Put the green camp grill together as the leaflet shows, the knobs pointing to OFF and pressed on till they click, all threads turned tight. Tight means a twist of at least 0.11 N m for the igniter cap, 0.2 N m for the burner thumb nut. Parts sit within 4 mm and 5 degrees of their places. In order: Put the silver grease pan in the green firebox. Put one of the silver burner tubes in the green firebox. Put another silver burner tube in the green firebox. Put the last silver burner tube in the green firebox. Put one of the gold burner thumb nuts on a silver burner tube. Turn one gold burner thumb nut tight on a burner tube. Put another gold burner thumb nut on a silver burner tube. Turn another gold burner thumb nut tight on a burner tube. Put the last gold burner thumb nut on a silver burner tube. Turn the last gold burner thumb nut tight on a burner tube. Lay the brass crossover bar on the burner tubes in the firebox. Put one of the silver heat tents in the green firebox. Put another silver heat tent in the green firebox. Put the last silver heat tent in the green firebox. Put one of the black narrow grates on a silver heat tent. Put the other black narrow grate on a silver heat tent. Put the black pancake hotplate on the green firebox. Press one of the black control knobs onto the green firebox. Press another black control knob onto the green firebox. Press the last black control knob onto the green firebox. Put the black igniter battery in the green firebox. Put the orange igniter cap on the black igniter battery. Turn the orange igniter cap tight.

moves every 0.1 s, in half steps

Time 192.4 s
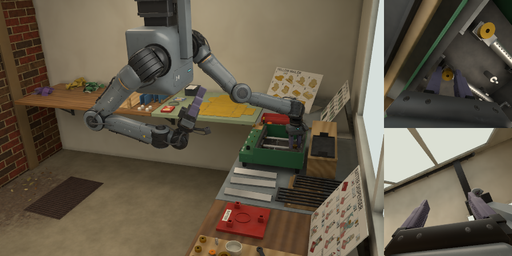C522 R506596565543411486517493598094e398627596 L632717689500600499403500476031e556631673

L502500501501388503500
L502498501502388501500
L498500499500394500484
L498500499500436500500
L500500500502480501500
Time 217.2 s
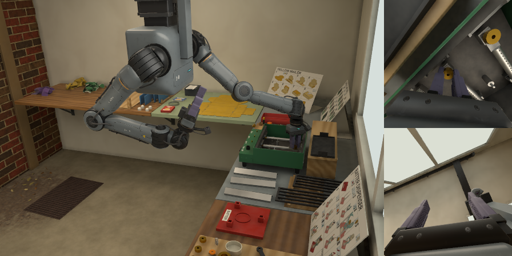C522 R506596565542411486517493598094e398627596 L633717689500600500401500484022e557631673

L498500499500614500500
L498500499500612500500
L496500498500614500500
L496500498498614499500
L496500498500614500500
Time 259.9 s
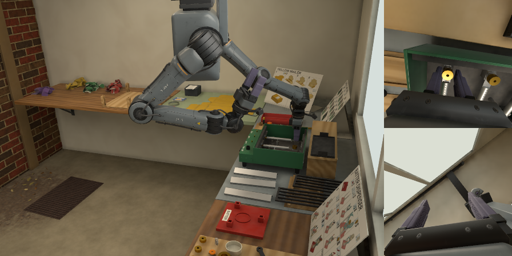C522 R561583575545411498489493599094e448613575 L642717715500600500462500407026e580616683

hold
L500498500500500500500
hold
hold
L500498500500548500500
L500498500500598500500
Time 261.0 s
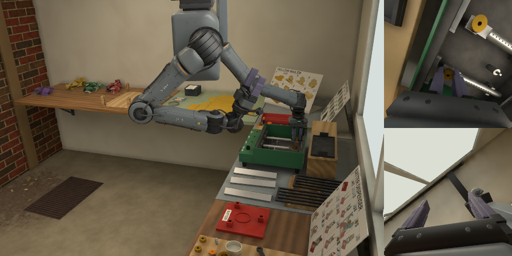C522 R561583575545411498489493599094e448614575 L642717715500600500401500516023e572624685

L500498500500616500500
L500498500501616498490
L500498500501614498500
L500498500500614500500
L500498500502616501500
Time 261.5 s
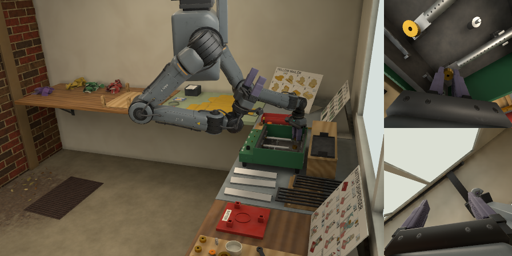C522 R561583575545411498489493599094e448614575 L642717715500600500469500595022e562631692

L500498500502616501500
L500498500500614500500
L500498500500614500500
L500498500500616500500
L500498500500616500500
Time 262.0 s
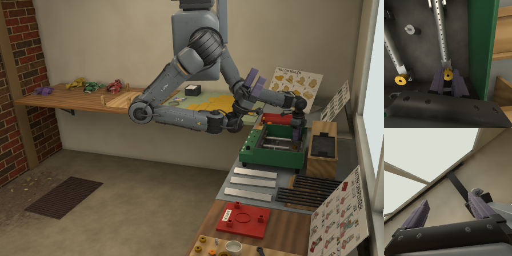C522 R561583575545411498489493599094e448614575 L642717715500600500570500571022e558632700

L500498500500616500500
L500498500501614498500
L500498500501614498500
L500498500500616500500
L500498500500616500500
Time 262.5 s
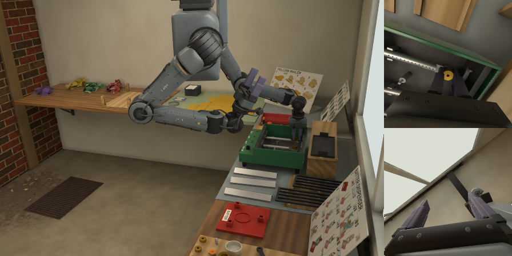C522 R561583575545411498489493599094e448614575 L642717715500600500595500470022e562628710

L500498500500614500500e521478530
L500498500500614500500
L500498500500614500500
L500498500500614500500
L500498500500614500500
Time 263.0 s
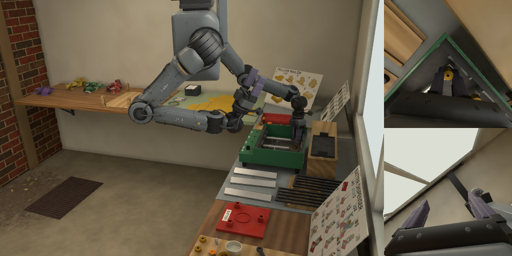C522 R561583575545411498489493599094e448614575 L642717715500600500516500401022e569621718

L500498500500606500510
L500498500500564500509
L500498500500522500500
hold
L500498500
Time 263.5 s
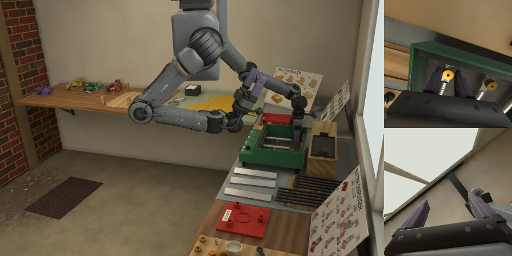C522 R561583575545411498489493599094e448614575 L642717715500600500476500403031e572618720

hold
hold
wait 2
L500500500500450500500e485516490
L500500500500402500500
L498502499500388500500
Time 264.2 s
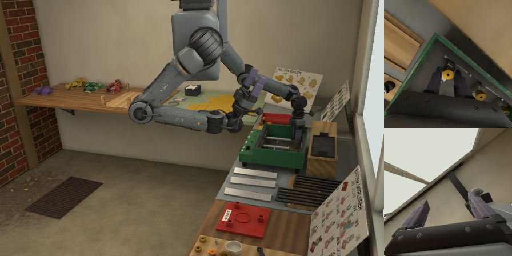C522 R561583575545411498489493599094e448613575 L642717715500600500524500403031e569620719

L502500501501386498500
L500500500500386500500e473528474
L498500499500388500500
L501500498502388501500
L502500501502386501500
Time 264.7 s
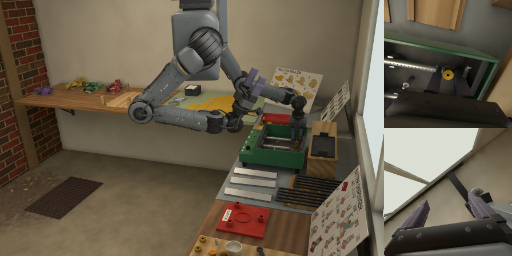C522 R561583575545411498489493599094e448613575 L642717715500600500594500466031e562627712

L500500500500386500500
L498502499500388500500
L500500500501388498500
L502500501503388499500
L500500500502388501500
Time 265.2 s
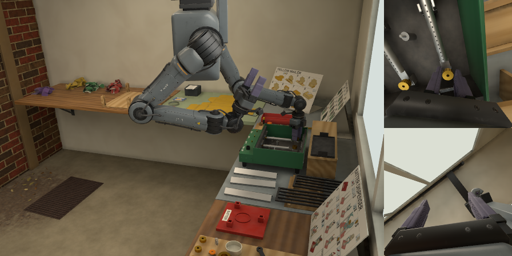C522 R561583575545411498489493599094e448613575 L642717715500600500565500576031e558632702

L501500498500388500500e503504461
L502500501500388500500
L500500500500388500500
L502498501502388501500
L500500500502388501500
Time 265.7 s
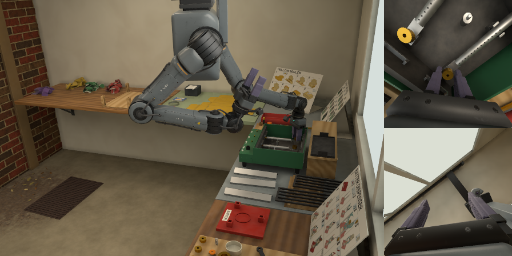C522 R561583575545411498489493599094e448613575 L642717715500600500462500593031e561631693

L502500501502388501500
L500500500500388500500
L500498500500388500500
L500500500502386501500
L500500500502388501500
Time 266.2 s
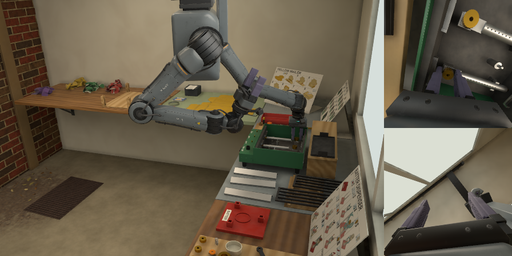C522 R561583575545411498489493599094e448613575 L642717715500600500400500509031e569626686

L500500500500388500500
L500500500500388500500
L500498500500388500500
L500498500500386500500
L500500500499394502484
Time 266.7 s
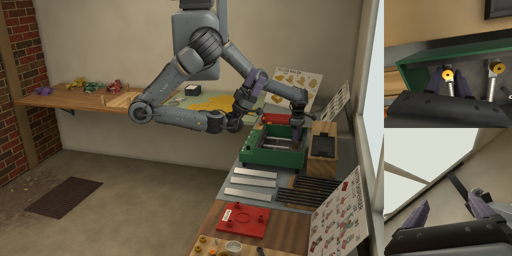C522 R561583575545411498489493599094e448613575 L642717715501600500446500416031e578618682

L502500501502436501500
L500500500502480501500
hold
L501500503
L500500500
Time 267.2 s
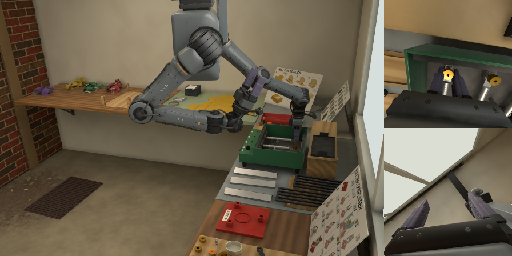C522 R561583575545411498489493599094e448613575 L642717715500600500462500407023e581616683

hold
hold
L500500500500548500500
L500500500500596500500
L500500500500612500490
L500500500500614500500
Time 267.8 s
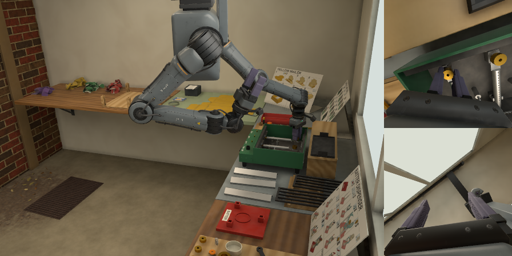C522 R561583575545411498489493599094e448613575 L642717715500600500417500444023e577620683

L500500500500614500500
L500500500500614500500e462532515
L500500500500612500500
L500500500500614500500
L500500500500614500500
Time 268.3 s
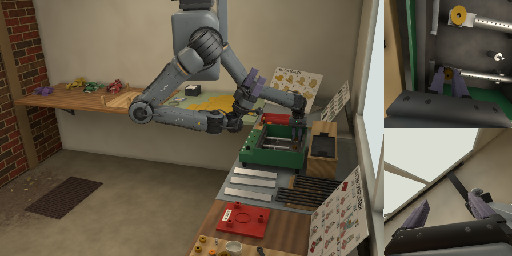C522 R561583575545411498489493599094e448613575 L642717715500600500412500548022e567628687

L500500500500614500500
L500500500500612500500
L500498500500614500500
L500498500500614500500
L500498500500612500500
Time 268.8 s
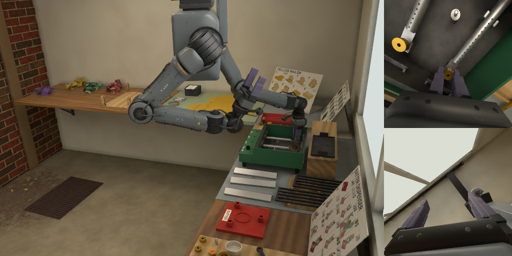C522 R561583575545411498489493599094e448613575 L642717715500600500502500600022e559632695

L500498500500614500500
L500498500500614500500
L500498500500614500500
L500498500500610500500
L500500500500476500500
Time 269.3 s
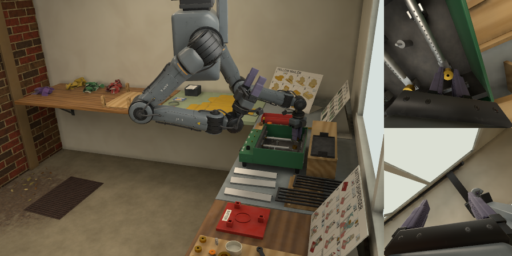C522 R561583575545411498489493599094e448613575 L642717715500600500588500548024e559631704

L501500498500430500490
hold
hold
hold
L501500498498538499500
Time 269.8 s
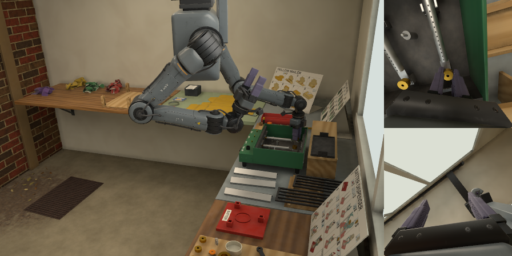C522 R561583575545411498489493599094e448613575 L642717715499600500570500571022e558632702

L501500498498578499500
L501500498498586499500
L501500498500576500500
L500500500500560500500
L499500502500544500510
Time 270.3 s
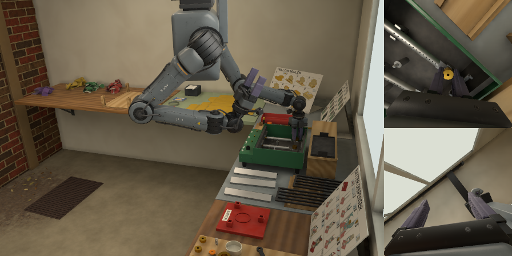C522 R561583575545411498489493599094e448613575 L642717715500600500599500511023e560630708

L499500502498522499508
hold
L500500500500500500500
hold
L500500500
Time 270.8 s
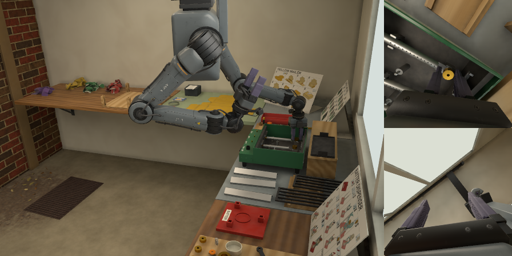C522 R561583575545411498489493599094e448613575 L642717715500600500600500501031e560629709

hold
hold
L500476500500500500509
L500448500
L500426504e481514480
L497416516500494500500
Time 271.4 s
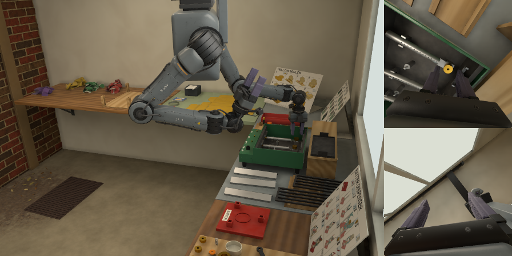C522 R561583575545411498489493599094e448613575 L642707716500600500600500501040e557631706

L485440550499478502500
L475472584499464502500
L470488599500458500500
L471492601502458501500
L471494601502458501500
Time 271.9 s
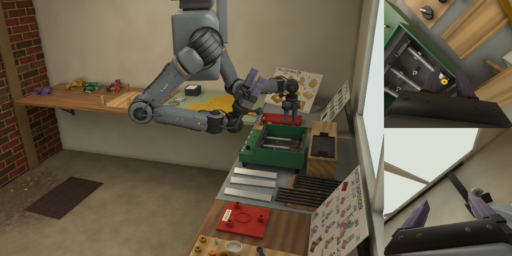C522 R561583575545411498489493599094e448613575 L636698737500600500595500532040e554633709

L472494600500458500500
L469494601500458500500
L472492600502458501500
L471492601502458501500
L472492600500458500500
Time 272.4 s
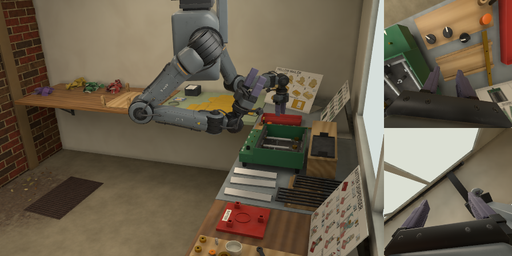C522 R561583575545411498489493599094e448613575 L628696765500600500574500567040e553630718

L472494600500458500500
L472494600502460501500
L472492600503460499500
L473492592501462498500
L479496572500470500500
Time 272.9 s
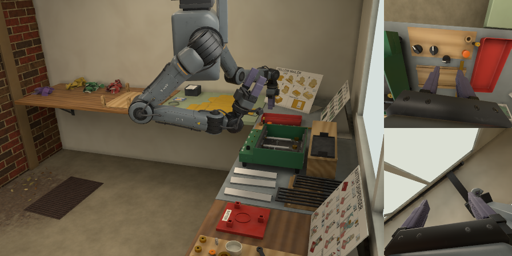C522 R561583575545411498489493599094e448613575 L620694792500600500542500591040e556622732

L485496550502478501500
L492498525
L497500505500498500500
L501500498500500500500
hold
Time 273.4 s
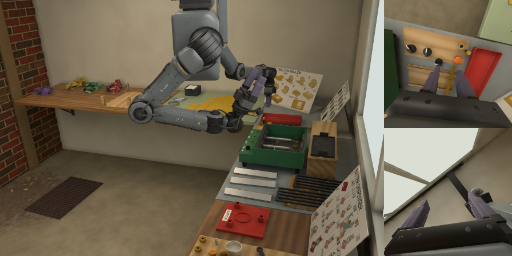C522 R561583575545411498489493599094e448613575 L618694799500600500533500594040e556618737

B501500500
B508500500
B522499499
B537498498
B548498497
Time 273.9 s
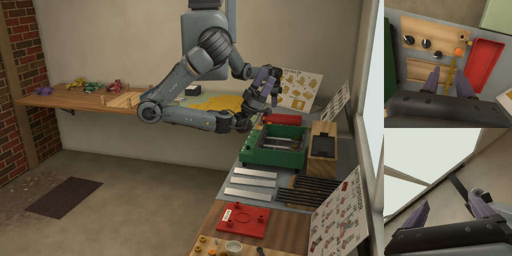C522 R572583574545411498490493599094e457613574 L630694797500600500533500594040e565618735

B554498497
B555498498
B550498498
B541498498
B528499498
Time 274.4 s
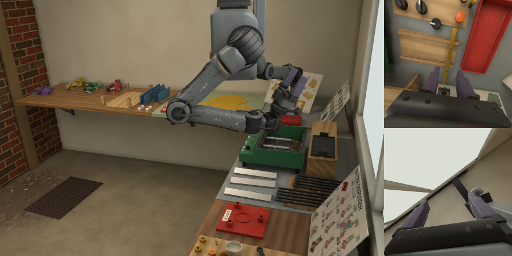C522 R599583570544410498491493599094e484613571 L659693793500600500534500594040e594618731

B512500499
hold
hold
hold
hold
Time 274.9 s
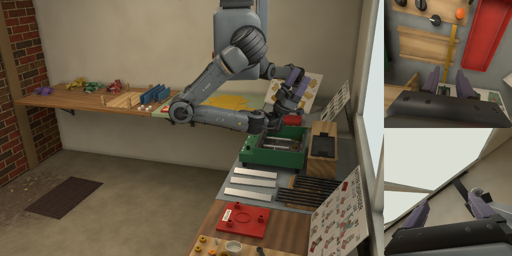C522 R600583570545411498491493599094e487613571 L659694793500600500534500594040e597618731

hold
hold
R500506500e500506500 L500506500e500506500
R500518500e500518500 L500518500e500518500
R500532500e500532500 L500532500e500532500
R500544500e501542498 L500544500e502538501
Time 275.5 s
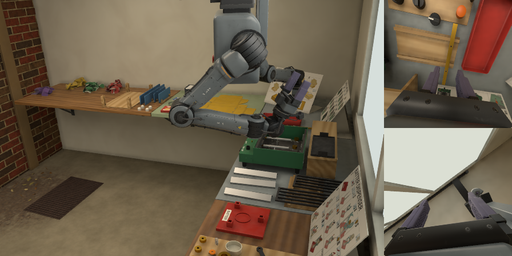C522 R600588570545411498491493599094e487617571 L660699793500600500534500594040e598622731

R500550500e501544498 L500550500e501538503
R500548500e503542499 L500548500e501538503
R500542500e500540500 L500542500e500538500
R500538500e500540500 L500538500e500540500
R500536500e499540502 L500536500e500540500
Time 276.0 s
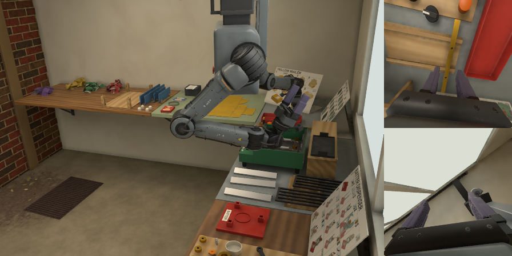C522 R600601570545411498491493599094e487629571 L660712792500600500534500594040e598633731

R500538500e500540500 L499536502e500540500
R500540500e500540500 L499538502e500540500
R500540500e500540500 L500540500e500540500
R500534500e499538502 L500536500e499542497
R500522500e497534501 L500522500e497540496
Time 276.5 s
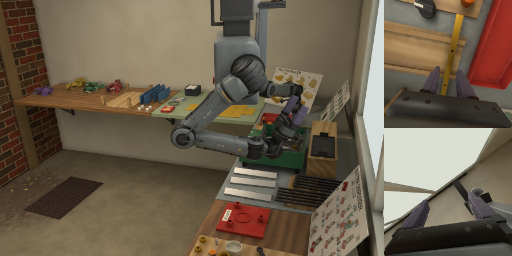C522 R600611570545411498491493599094e487640571 L659722793500600500534500594040e598644731

hold
hold
hold
hold
L500502500
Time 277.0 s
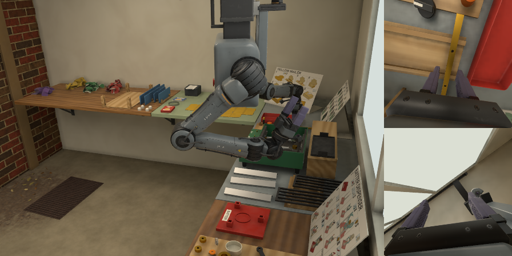C522 R600611570545411498491493599094e487642571 L660722793500600500534500594040e597647731

L503502499
L510502498
L512502499
L511502501
L505502498
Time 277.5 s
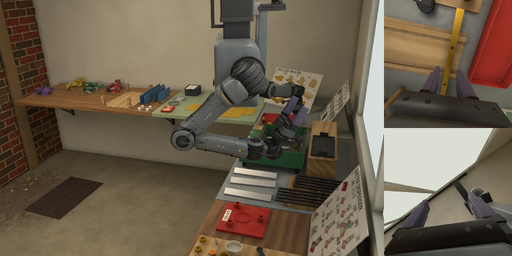C522 R600611570545411498491493599094e487642571 L662722793500600500534500594040e599645732

hold
hold
hold
hold
hold
L499518502
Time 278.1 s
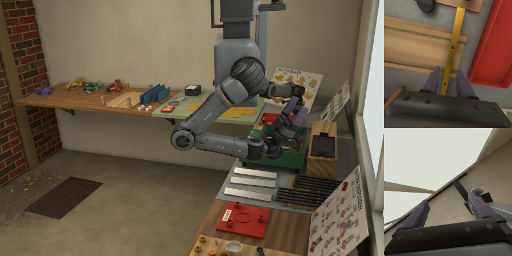C522 R600611570545411498491493599094e487642571 L662723792500600500534500594040e599645732

L501536503
L501538503
L501532503
L500520500
hold
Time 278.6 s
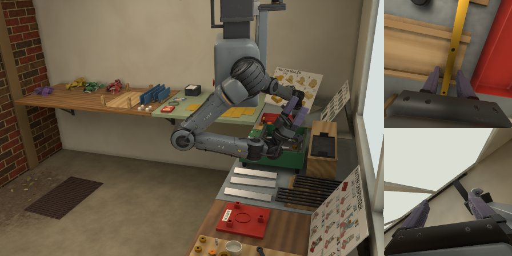C522 R600611570545411498491493599094e487642571 L662731793500600500534500594040e603640735

hold
hold
L500500500500500500460
hold
hold
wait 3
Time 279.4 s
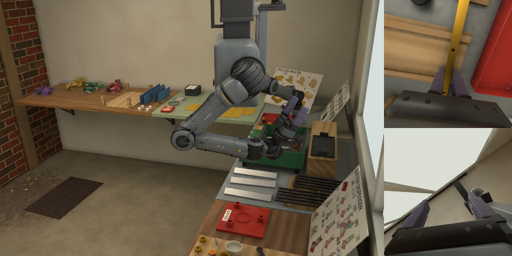C522 R600611570545411498491493599094e487642571 L662731793500600500534500594016e603641735

hold
hold
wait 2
L500496500
L500492500
L499492502
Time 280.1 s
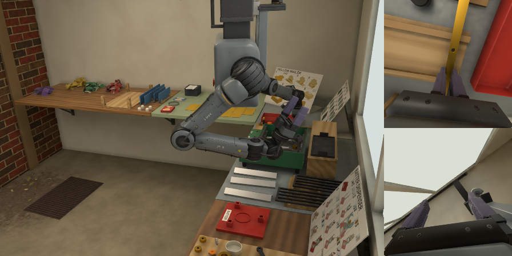C522 R600611570545411498491493599094e487642571 L662730793500600500534500594015e602641734

hold
L500500500
hold
L500498500
R500492500e500492500 L500490500e502490501
R500478500e500478500 L500478500e502476501
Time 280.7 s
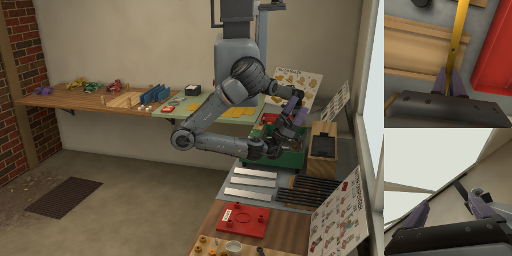C522 R600611570545411498491493599094e487641571 L662729793500600500534500594015e602641734

R500464500e500464500 L502464501e502464501
R500454500e499458502 L500454500e499464497
R500448500e499456502 L498448499e495466496
R500452500e499458502 L498452499e496462498
R500458500e500458500 L500458500e502458501
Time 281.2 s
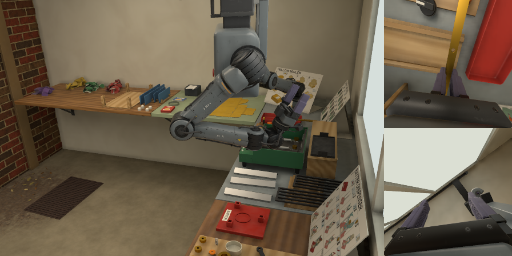C522 R600598569545411498491493599094e487630571 L662717793500600500534500594015e601631734

R500460500e500460500 L502458501e502458501
R500462500e500460500 L502460501e502458501
R500462500e500460500 L500460500e502460501
R500460500e500460500 L500460500e502458501
R500462500e501460498 L500462500e502458501
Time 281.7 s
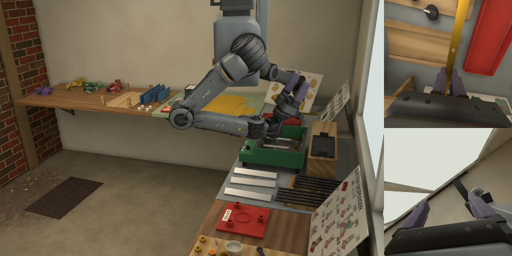C522 R600587569545411498491493599094e487619572 L662705793500600500534500594015e601619734

R500470500e503462499 L500470500e507452503
R500484500e503476499 L500484500e507466503
Le504488502
R500500500
hold
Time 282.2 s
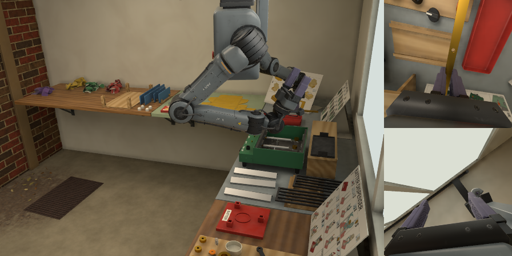C522 R600583569545411498491493599094e487613571 L662701793500600500534500594015e602612734

hold
hold
B496499498
B488497494
B477493488
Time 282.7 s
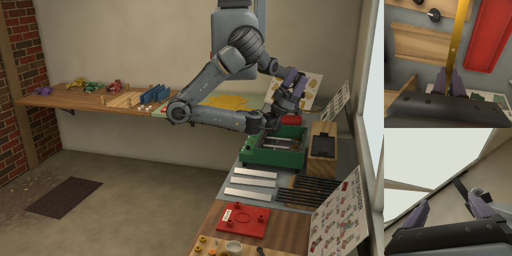C522 R596583568544410497492493599094e484613571 L661701791500600500536500593015e601612733

B466490482
B456488477
B448486473
B443485470
B440484468
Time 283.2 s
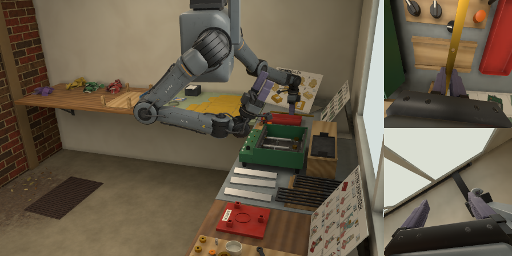C522 R562583559544411493502493600094e454613573 L648701774500600500545500589015e585612724

B439484468
B439484469
B443485471
B449487473
R502500501 B457489477
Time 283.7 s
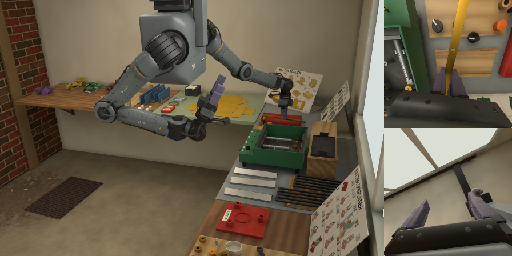C522 R522583554543411488513493599094e415613580 L632702757500600500555500584015e563613714

B466491482
B477493487
B488496493
hold
hold
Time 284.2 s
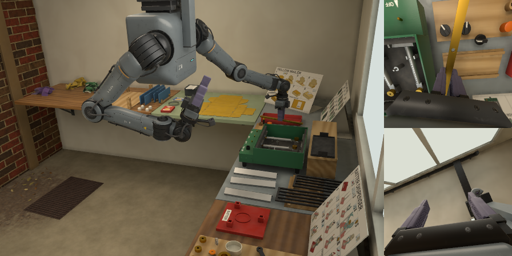C522 R511583553543411486517493598094e402613583 L628701753500600500557500582015e555613711

hold
hold
hold
hold
L496488485500510500500
L490478466500524500500
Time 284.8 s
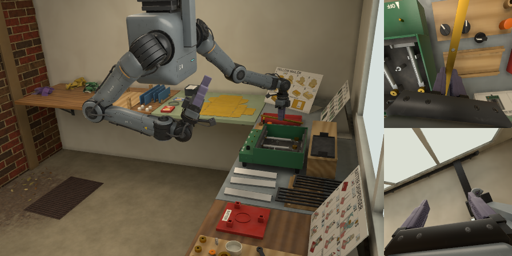C522 R511583553542411486517493598094e402613583 L627699750500600500562500578015e553615710

L478486436500542500500
L468496414500558500500
L464500400499566502500
L465500398499570502500
L466500399497570501500
